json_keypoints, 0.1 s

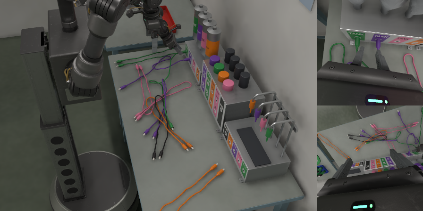R 373 -97 507, 0 0 -100, 0 100 0, 110. L 631 347 97, 57 -7 -82, -13 -99 0, 34. Base. Camera 117 -1380 1420, 15 69 -70, 97 -22 -1
{"right": {"points": [373.2, -96.7, 627.0, 373.2, -161.7, 507.0, 373.1, -31.7, 507.0]}, "left": {"points": [562.5, 355.6, 195.3, 627.8, 320.3, 97.1, 634.7, 374.2, 97.4]}, "base": [0.0, 0.0, 0.000]}

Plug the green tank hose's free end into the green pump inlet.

{"right": {"points": [373.9, -97.5, 626.7, 373.9, -162.4, 506.7, 373.8, -32.4, 506.8]}, "left": {"points": [540.1, 306.6, 207.4, 598.6, 259.7, 109.9, 615.3, 311.4, 110.1]}}
